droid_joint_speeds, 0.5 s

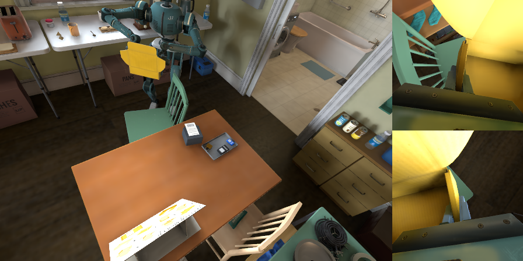R joints 98 34 -106 104 64 -68 -103, 543 -120 195, 50 1 -87, 2 -100 0, 9. L joints 74 31 -77 103 51 -88 -112, 540 105 194, 49 1 -87, 0 -100 -2, 9. Torso joints 394. Base. Camera 1848 481 1147, -65 0 -76, -18 97 16

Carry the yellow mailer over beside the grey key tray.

[0.00, 0.00, 0.00, 0.00, 0.00, 0.00, 0.00, 1.00, 0.00, 0.01, 0.00, 0.00, 0.00, 0.00, 0.00, 1.00, 0.000, -0.004, 0.037, -0.021]
